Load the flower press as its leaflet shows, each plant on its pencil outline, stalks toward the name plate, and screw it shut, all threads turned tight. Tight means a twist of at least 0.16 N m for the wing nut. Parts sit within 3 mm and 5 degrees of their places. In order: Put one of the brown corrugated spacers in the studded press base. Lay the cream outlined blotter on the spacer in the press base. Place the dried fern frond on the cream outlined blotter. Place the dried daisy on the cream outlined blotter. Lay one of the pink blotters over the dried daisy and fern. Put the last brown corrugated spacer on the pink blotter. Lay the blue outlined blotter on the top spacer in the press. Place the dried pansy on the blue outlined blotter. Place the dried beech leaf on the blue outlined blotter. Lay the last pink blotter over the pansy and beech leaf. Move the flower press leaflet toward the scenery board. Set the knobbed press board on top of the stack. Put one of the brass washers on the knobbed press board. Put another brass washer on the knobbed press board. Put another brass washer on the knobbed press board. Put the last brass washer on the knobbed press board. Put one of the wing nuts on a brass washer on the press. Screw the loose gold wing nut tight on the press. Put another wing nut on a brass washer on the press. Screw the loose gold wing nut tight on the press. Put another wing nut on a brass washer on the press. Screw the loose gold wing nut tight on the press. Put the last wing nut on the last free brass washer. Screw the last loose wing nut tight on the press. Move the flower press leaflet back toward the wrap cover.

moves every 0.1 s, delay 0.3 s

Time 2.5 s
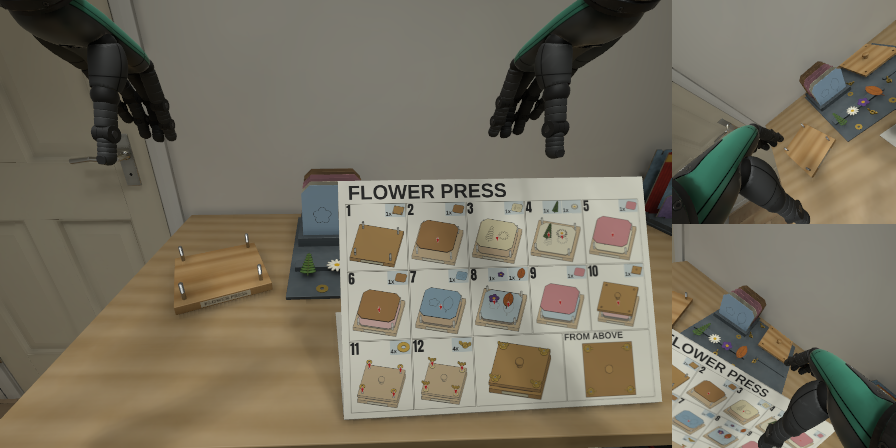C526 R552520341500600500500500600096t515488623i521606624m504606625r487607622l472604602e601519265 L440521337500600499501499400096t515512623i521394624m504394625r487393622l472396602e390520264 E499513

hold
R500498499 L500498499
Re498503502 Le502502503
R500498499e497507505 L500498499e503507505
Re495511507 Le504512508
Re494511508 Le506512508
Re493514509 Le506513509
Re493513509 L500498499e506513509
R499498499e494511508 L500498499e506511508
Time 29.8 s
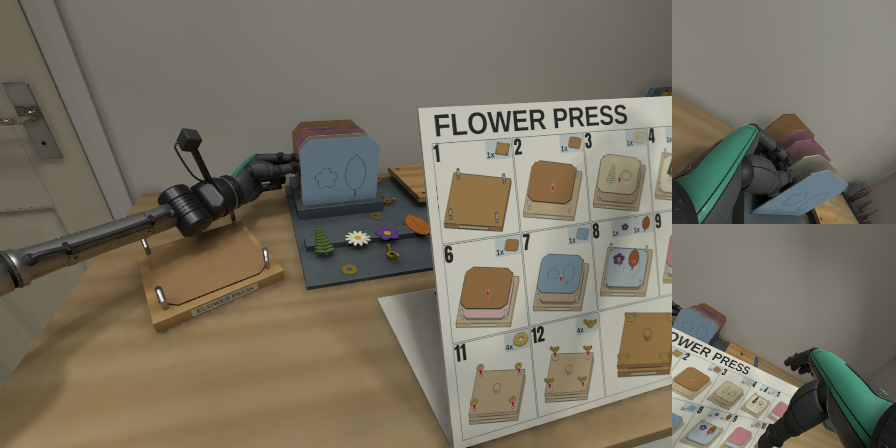C532 R580498301500591542500458591096t515488623i521606624m504606625r487607622l472604602e623530224 L479556389596501528528500404000t515461625i524448626m506447626r490460566l479461559e404548276 E499513

L470480493r500500497l501499498
L456486490t502480492l500500498
L446488487i496511496m499510495r500500497l500500498
L445488486
L446488487r500499497l500499498
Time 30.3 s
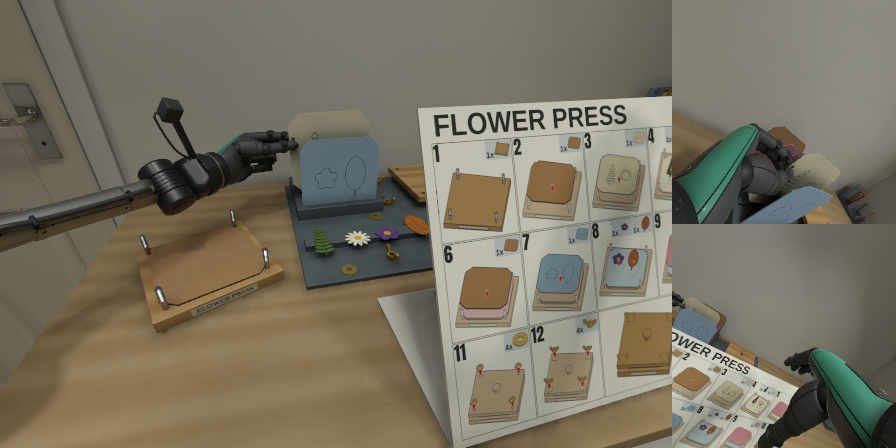C532 R580498301500591542500458591096t515488623i521606624m504606625r487607622l472604602e623530224 L471545387596500529529500404000t515459624i525448625m506448626r490460562l479460555e397537272 E499513

L450489488
L459491491
L470493493r499499498l500499498
L484496496
hold
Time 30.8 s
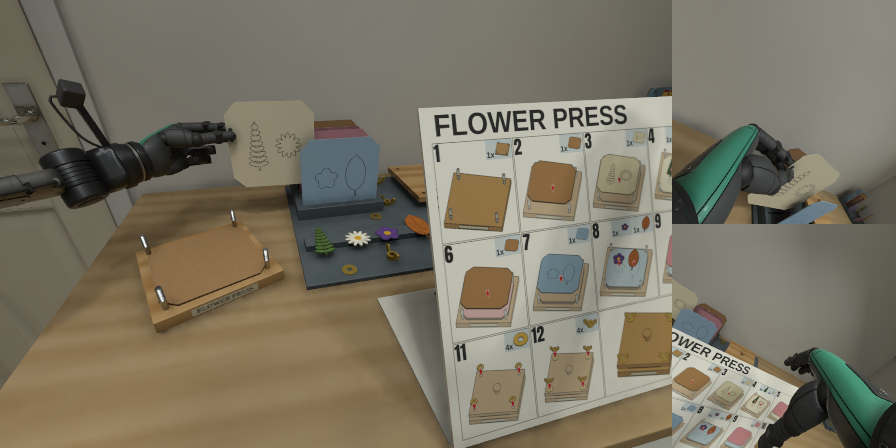C532 R580498301500591542500458591096t515488623i521606624m504606625r487607622l472604602e623530225 L444539381596500529529500404000t515459624i523448626m506448625r490459558l479460553e387529262 E499513

Lr500499499
hold
hold
L495498503498496497500
L489496506495491492500
L482495509491486487500
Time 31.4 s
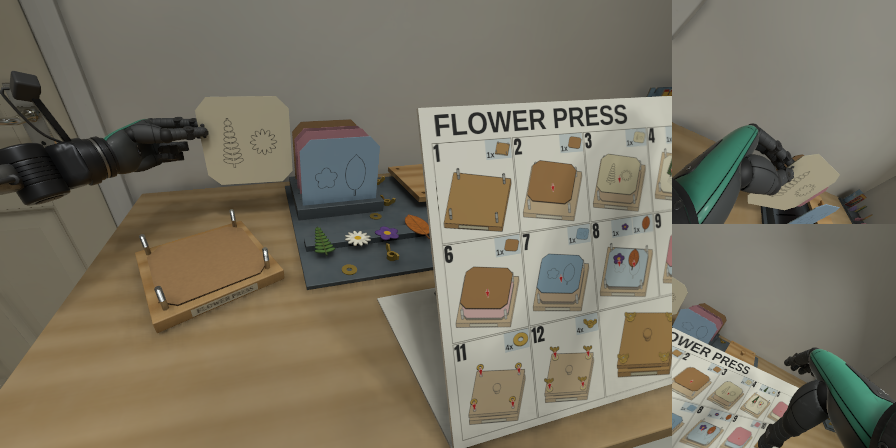C532 R580498301500591542500458591096t515488623i521606624m504606625r487607622l472604602e623530224 L438538380596500528528500404000t515459624i523448626m506448625r490458556l478459551e386528261 E499513

L478497510488484484500
L476500508485483482500
L475504505483482481500
L476508500480483481500e490513487
L478512495478486482500e491508487
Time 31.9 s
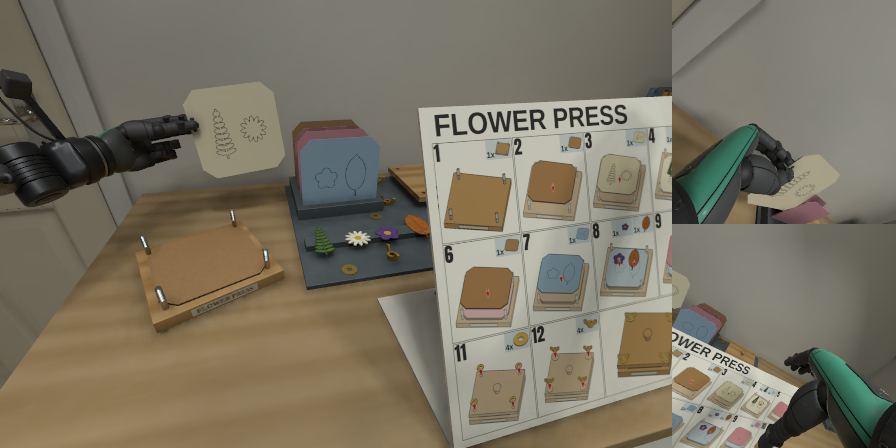C532 R580498301500591542500458591096t515488623i521606624m504606625r487607622l472604602e623530225 L431536384587489547545481413000t515459624i523448626m506448625r490458556l478459551e383531258 E499513

L483514488476489483500e492500488
L488519483475491484500e492496487
L494518477474493484500
L498518471473496485500
L503517463471499486500
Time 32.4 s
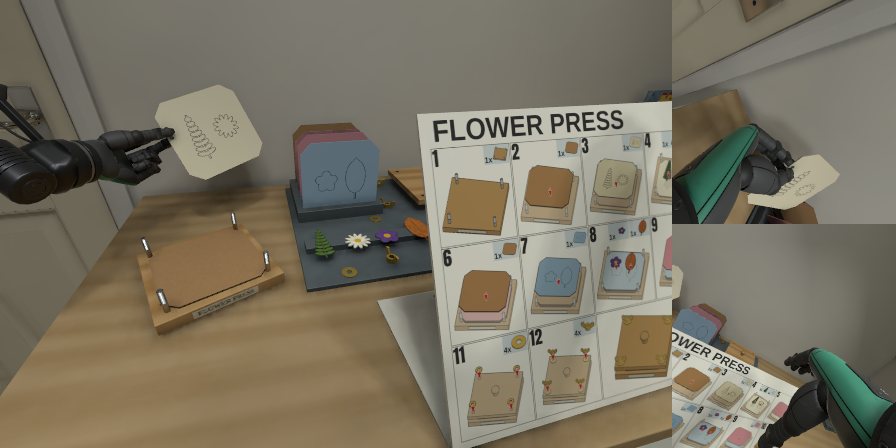C531 R580499302500591542500458591096t515488623i521606624m504606625r487607622l472604602e623530224 L419543383568487572551438441000t515459624i523448626m506448625r490458556l478459551e378535252 E499513

L509514456471503487500
L514511449472506489500
L516507446473508490500
L514503449477509493500
L512501456481510495500e495496488
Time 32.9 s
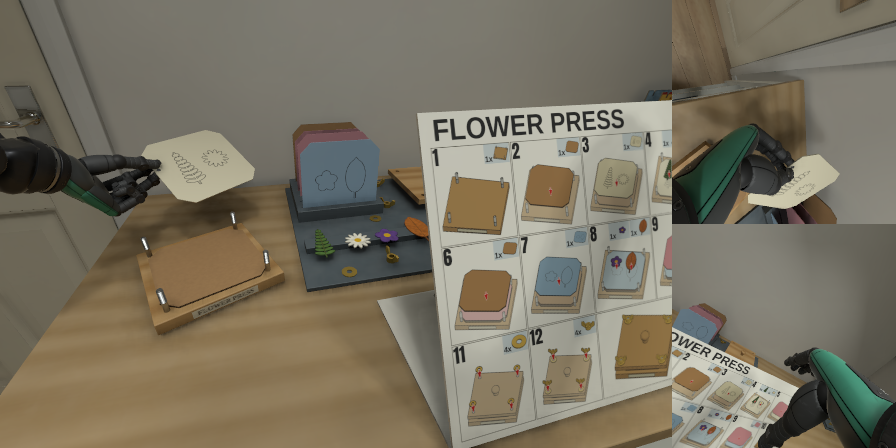C531 R580499302500591542500458591096t515488623i521606624m504606625r487607622l472604602e623530224 L420552366564507576534408481000t515459624i523448626m506448625r490458556l478459551e374534243 E499513

L510499462485509497500
L509499468488508497500
L506505476491506498500
L503510486495504499500
L501509494t503480492i497512495r500499500l500499500
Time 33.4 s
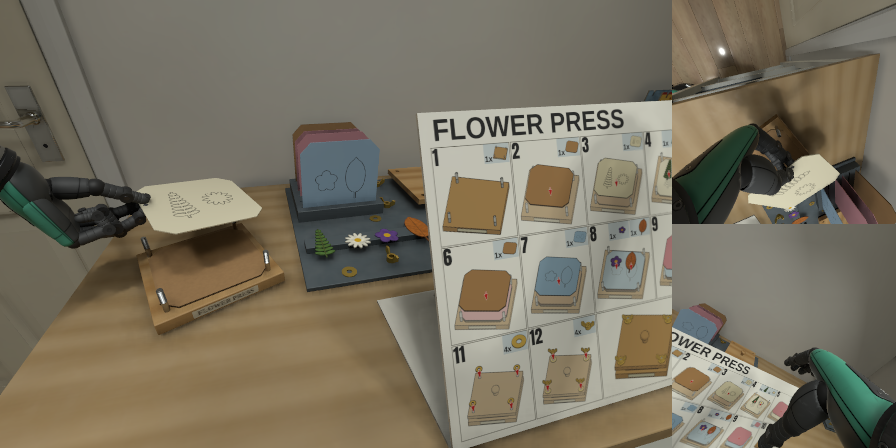C531 R580499302500591542500458591096t515488623i521606624m504606625r487607622l472604602e623530224 L427554342575525561523403510000t515459624i523448626m506448625r490458556l478459551e371533236 E499513

L501504499499501500500
hold
L500500500
hold
L499504500501500501500
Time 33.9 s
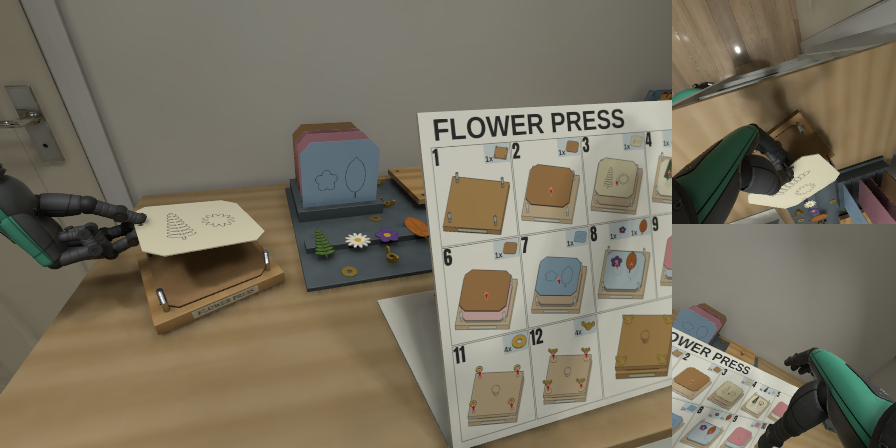C531 R580499301500591542500458591096t515488623i521606624m504606625r487607622l472604602e623530224 L428557337578527556522404516000t515459624i523448626m506448625r490457556l478458551e371534235 E499513

L499512501502500502500
L499520501
L499522500501500501500
L499521500
L499519500
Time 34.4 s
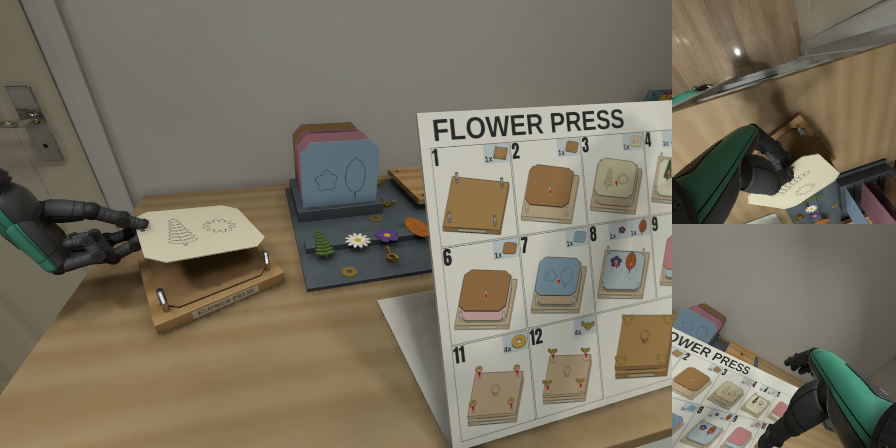C531 R580499302500591542500458591096t515488623i521606624m504606625r487607622l472604602e623530224 L428562337578528556524404514000t515459624i523448626m506448625r490457556l478458551e370535234 E499513

L500515500
L500508499
hold
hold
hold
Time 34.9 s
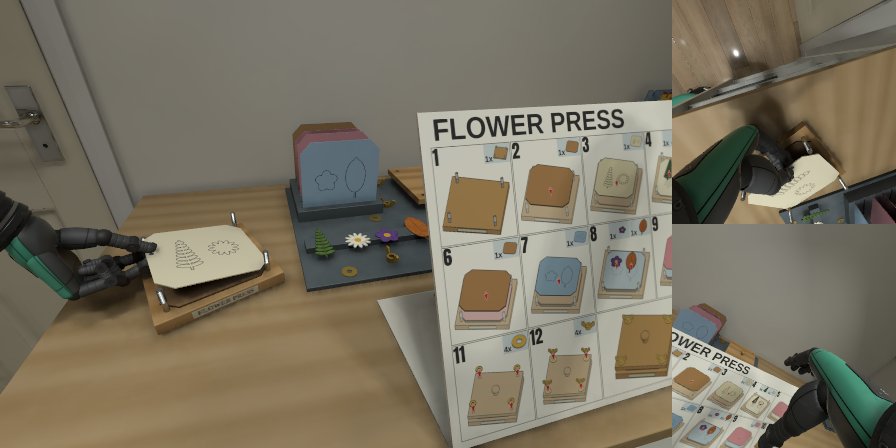C531 R580499301500591542500458591096t515488623i521606624m504606625r487607622l472604602e623530224 L428570337578528556525404514000t515459624i523448626m506448625r490457556l478458551e370537233 E499513

Lt501490497i499506498m500505498
Lt500499500i500501500m500501500
Lt500501500i500499500m500499500
Lt500501500i500498500m500498500
Lt500501499i500497499m500498499
Lt500502500m500497500
Lt500504500i500495500m500496500r500502503l501502502
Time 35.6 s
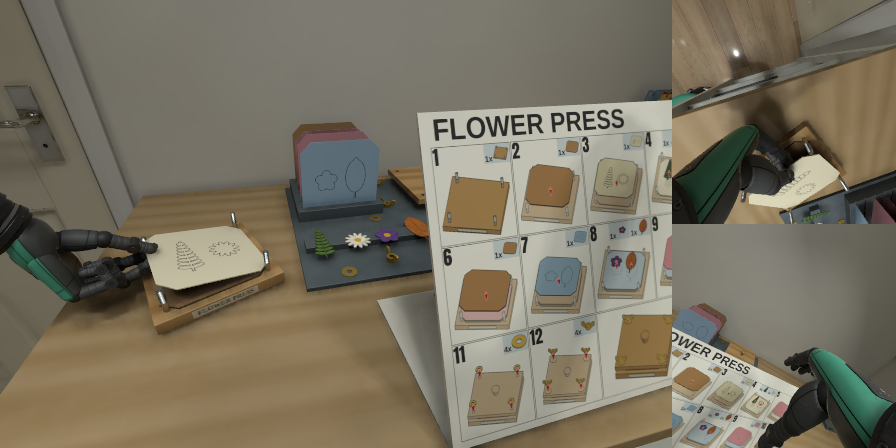C531 R580499301500591542500458591096t515488623i521606624m504606625r487607622l472604602e623530224 L428570337578528556525404514000t515462625i523446626m506447626r490457556l478458551e370537233 E499513

Lt500503500i500496500r500503504l500501503
Li501498500r500502506l501502506
Ll500501503
L498500499m501499500l501502503
L496501497r500500502l500501503
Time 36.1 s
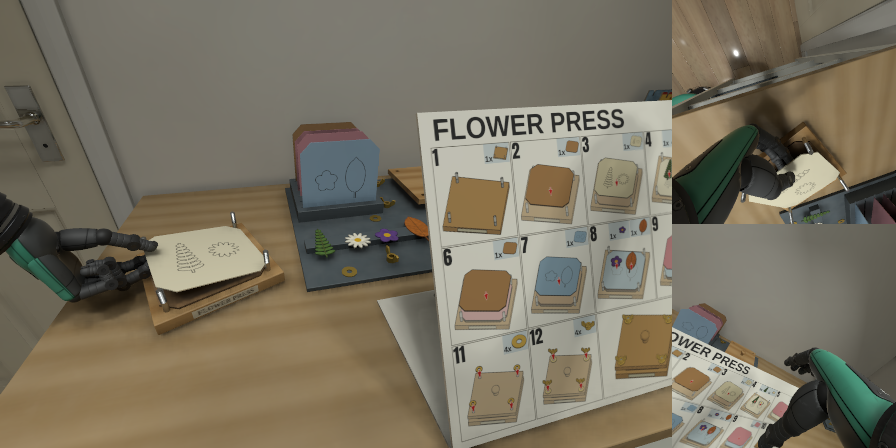C531 R580499301500591542500458591096t515488623i521606624m504606625r487607622l472604602e623530224 L428570337578528556525404514008t515465624i523441625m506442626r490460560l478459554e370537233 E499513

L493501495r500500502l501501503
L492501494r500500502
L491500493r500500502l500500501
L491498493r500500502
L490492492
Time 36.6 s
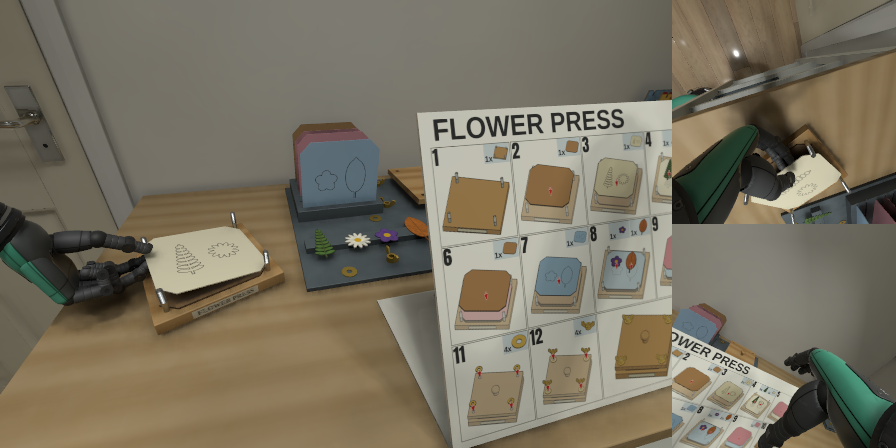C531 R580499301500591542500458591096t515488623i521606624m504606625r487607622l472604602e623530224 L426570335578528556525404514008t515465624i524442625m507441626r490460564l479461559e369537231 E499513

L489484492
L490477493
L493474495
L497479497
hold
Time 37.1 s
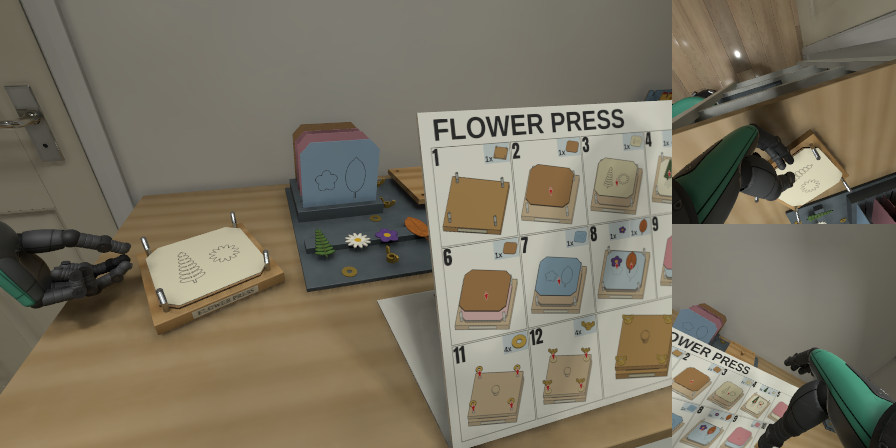C531 R580499301500591542500458591096t515488623i521606624m504606625r487607622l472604602e623530224 L421565332578528556524404514008t515465624i524442625m507441626r490460566l478461559e368538227 E499513

hold
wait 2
L500499500t500505501i500493502m499503497
Lt500519503i499477503m498513485
Lt500535501i497464501m499518466
Lt501540498i494462497m501512456
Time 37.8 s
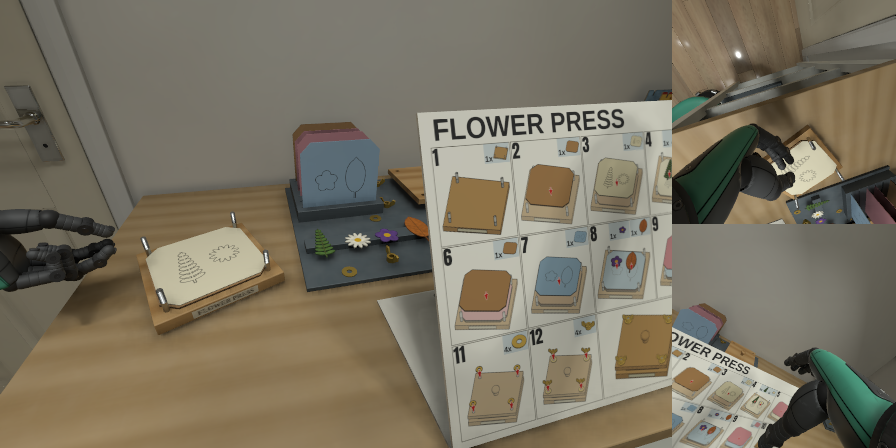C531 R580499301500591542500458591096t515488623i521606624m504606625r487607622l472604602e623530224 L420560331578528556524404514008t515465624i524442625m507441626r490460566l478461559e368537227 E499513

Lt500531496i494473495m501501465
Li494487496m500497482
hold
hold
hold
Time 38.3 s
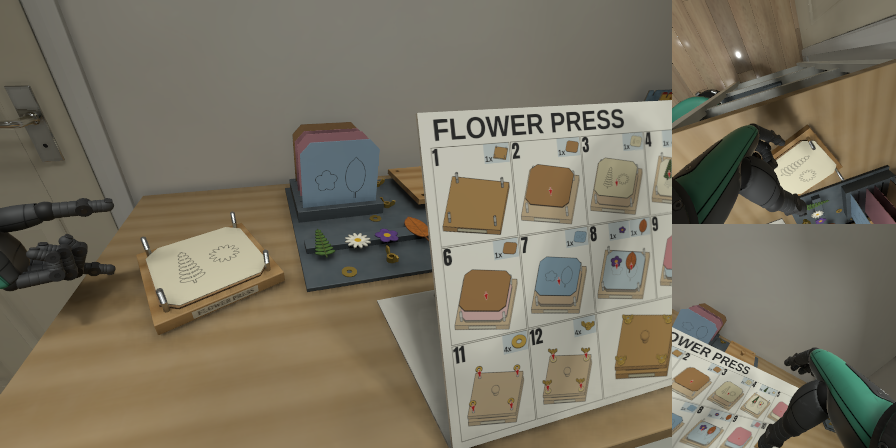C531 R580499301500591542500458591096t515488623i521606624m504606625r487607622l472604602e623530224 L420560331578528556524404514067t515509624i518396625m506457577r490460566l478461559e368537227 E499513

L504498502504505502500t500496501i499511502
L509496504508511504500t501490502i500517500
L515493507512517506500t500488501i500517496
L518491508514521507500t500488500i500512490
L520491510516524508500t500490495i501511484
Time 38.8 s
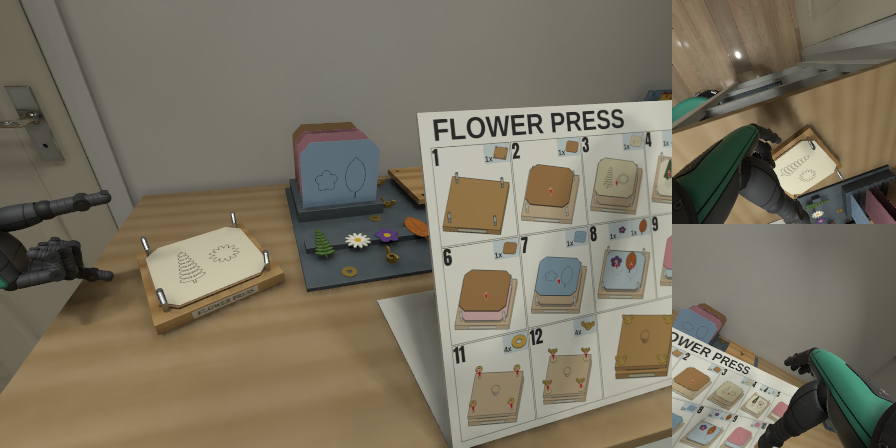C531 R580499301500591542500458591096t515488623i521606624m504606625r487607622l472604602e623530224 L421559331580528554527404510067t515510624i515400625m506456575r490460566l478461559e369537228 E499513

L521491510517525508500t500490489i501510487e504494516
L522491510518526508500t501488483i502510492e506492519
L523491510519526509500t500490486i500503498
L523493510518526509500t501489492i500504500
L523494511518526509500t499499501i500503499m500500499r500500499
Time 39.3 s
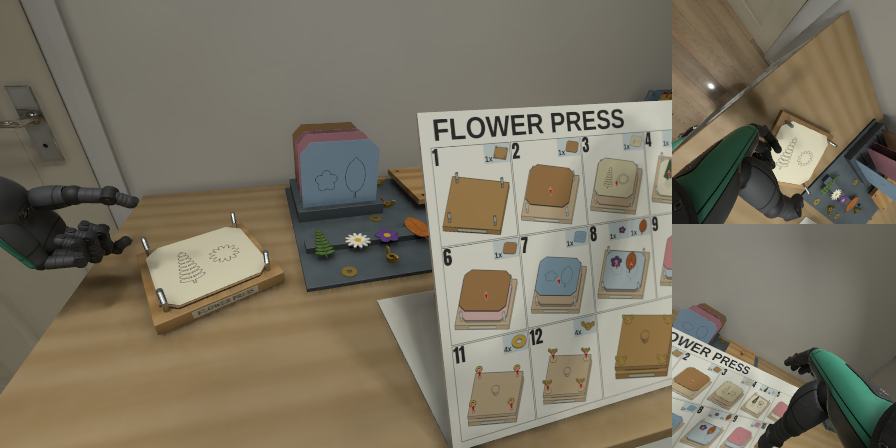C531 R580499302500591542500458591096t515488623i521606624m504606625r487607622l472604602e623530224 L431556335592528527535410473036t515491618i516423608m506456575r490460566l478461559e371535236 E499513

L523494511518525508500t500500499i500502500r499500500
L524495510518525508500t501497499r499500500
L524495509518525508500t501496497i501503500r500500499
L525496509518526509500t500498499i500500501m500500501r501500500
L525497510518526508500i500502500e516495524
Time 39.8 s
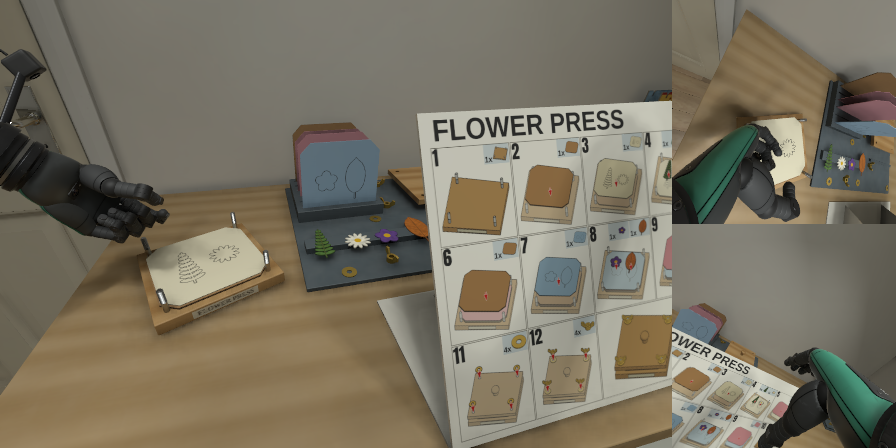C531 R580499302500591542500458591096t515488623i521606624m504606625r487607622l472604602e623530224 L442553339592538495525430434025t516483608i517429607m506456574r490460566l478461559e376533247 E499513

L525498510518526508500t500499500i499498500r500500501
L525498509519525508500i500499500
L525500508518525508500
L525501508518525509500
L525502508518525509500
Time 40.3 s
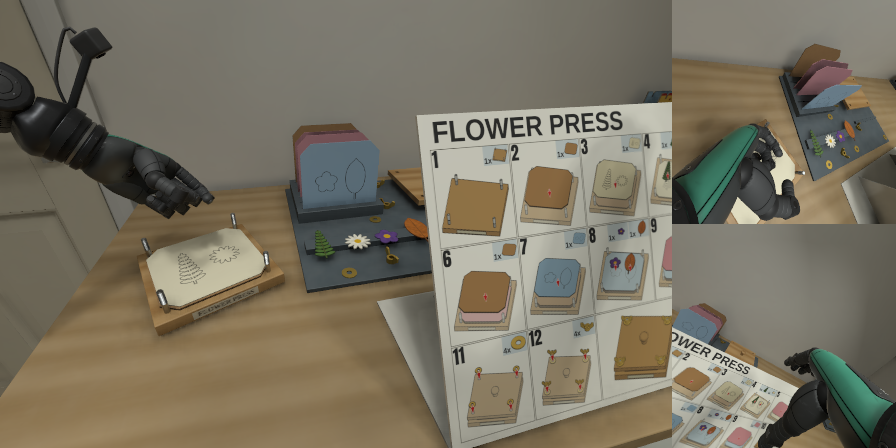C531 R580499302500591542500458591096t515488623i521606624m504606625r487607622l472604602e623531224 L454552343577556470497456410021t516479606i517429608m506456575r490460566l478461559e384532260 E499513

L526502508519526508500
L526502507518526508500e524497520
L526504507518526508500e525496519
L526505507518525509500
L526506507519525509500
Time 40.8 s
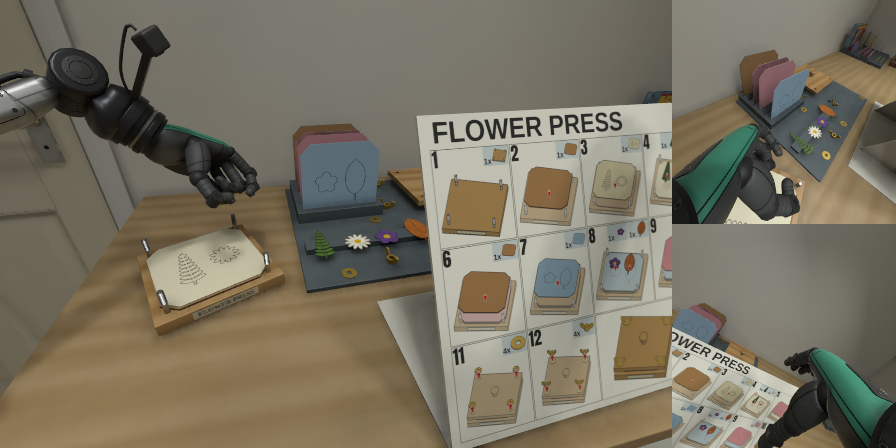C531 R580499302500591542500458591096t515488623i521606624m504606625r487607622l472604602e623531224 L466554347552577462460482410020t517478606i517429608m506456575r490460566l478461559e396532271 E499513

L526506506518525508500
L525508505518526508500
L525509505518526508500
L525510505518525508500
L524511505517524508500
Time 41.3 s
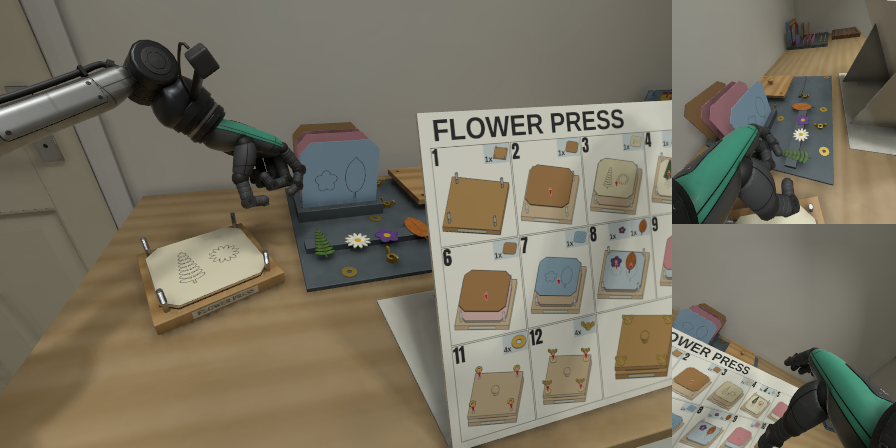C531 R580499302500591542500458591096t515488623i521606624m504606625r487607622l472604602e623530224 L477557351524593471426498433020t517478606i517429608m506456575r490460566l478461559e409531279 E499513

L521512504516522508500e521499507
L518514504514519506500e516500505
L511517502509512504500
L506520501505506502500
L501514501
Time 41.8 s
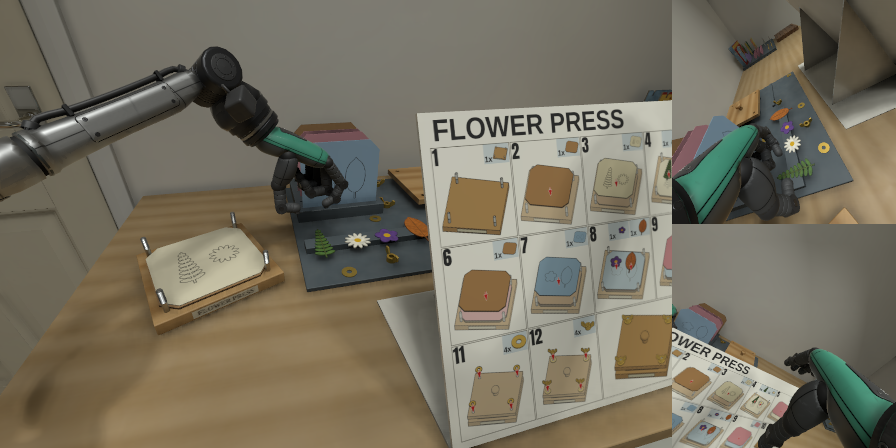C531 R580499302500591542500458591096t515488623i521606624m504606625r487607622l472604602e623530224 L488563354503600494405501469020t517478606i517429608m506456575r490460566l478461559e421531283 E499513

hold
hold
hold
hold
L500509501
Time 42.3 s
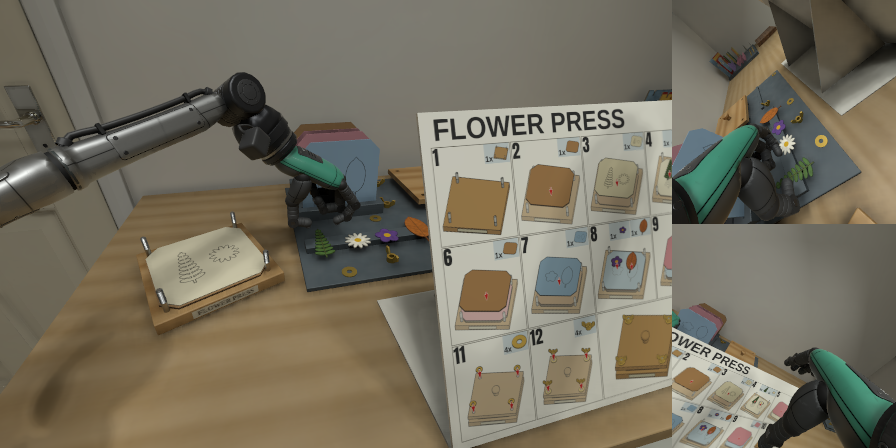C531 R580499302500591542500458591096t515488623i521606624m504606625r487607622l472604602e623530224 L490569355500600500403500478020t517478606i517429608m506456575r490460566l478461559e421534284 E499513

L500519502
L500523502
L500519501
L500514500
L500511500
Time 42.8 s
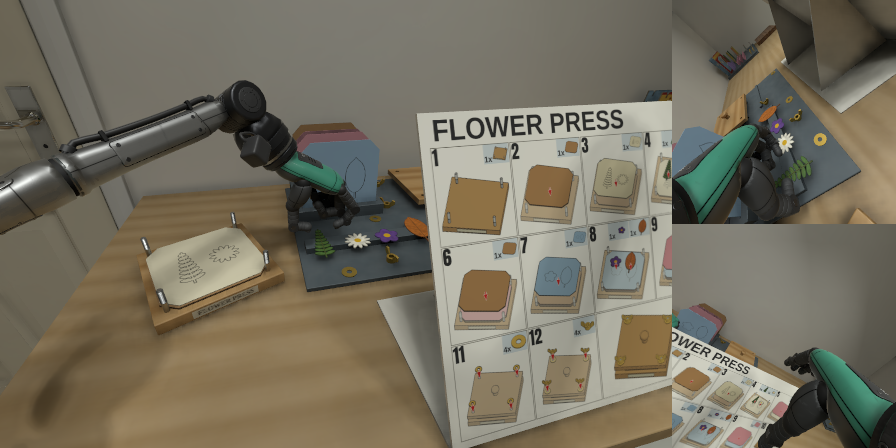C531 R580499302500591542500458591096t515488623i521606624m504606625r487607622l472604602e623530224 L490574355500600500403500477020t517478606i517429608m506456575r490460566l478461559e421537284 E499513

L500506500
L500503500
L500502500499501500500
hold
hold
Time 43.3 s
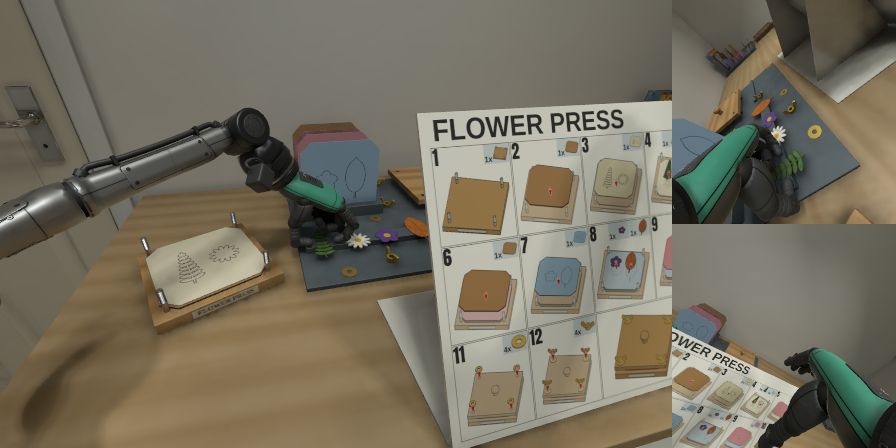C531 R580499302500591542500458591096t515488623i521606624m504606625r487607622l472604602e623530224 L491580356500600500403500477020t517478606i517429607m506456575r490460566l478461559e421539284 E499513

Li499499501
hold
hold
Lt501499501i500501501
Lt501495501i501504501
